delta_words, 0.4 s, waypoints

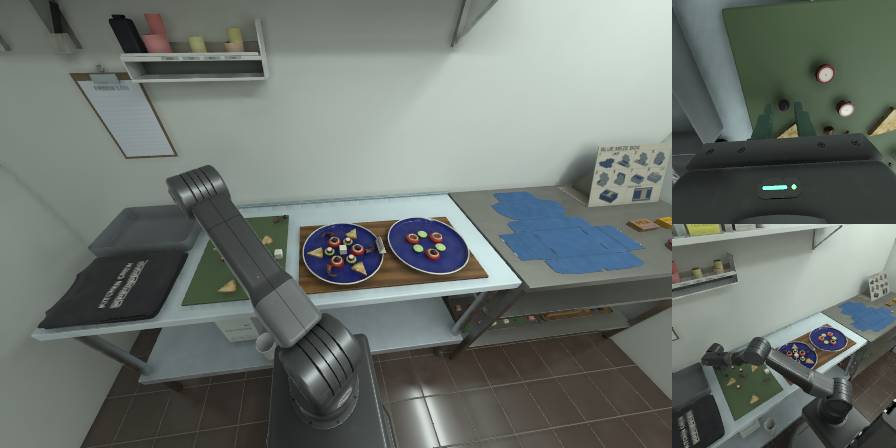R -490 667 699, 0 100 0, 99 0 13, 29. Base. Head -7 42. Camera 718, 0 67 74, 100 0 0

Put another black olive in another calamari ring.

R down 18 B500500500 E501500
